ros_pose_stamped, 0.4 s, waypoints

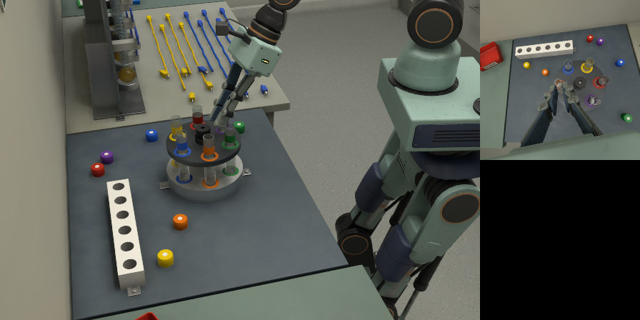R 476 92 205, 47 19 -86, 39 -92 1, 13. Camera 463 1125 853, -2 -80 -59, -100 3 -1
pose: {position: {x: 0.4762, y: 0.0920, z: 0.2049}, orientation: {x: -0.945, y: -0.196, z: -0.256, w: 0.046}}
gripper: {position: 0.0134}

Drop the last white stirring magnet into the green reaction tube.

pose: {position: {x: 0.4527, y: 0.0636, z: 0.1969}, orientation: {x: -0.946, y: -0.196, z: -0.252, w: 0.047}}
gripper: {position: 0.0005}
